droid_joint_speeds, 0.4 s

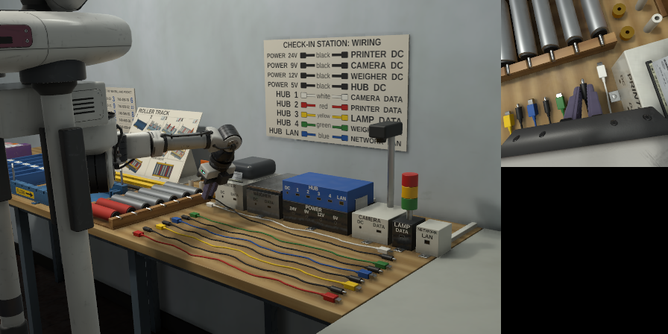R joints -55 86 91 76 -57 -97 -106, 829 292 56, 3 51 -86, 100 -6 0, 11. Torso joints 608. Base. Camera -360 -1030 523, 71 67 -21, 68 -73 -4

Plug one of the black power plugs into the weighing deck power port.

[-0.24, 0.17, -0.07, 0.47, -0.11, 0.13, 0.41, 1.00, -0.012, 0.000, 0.000, 0.000]
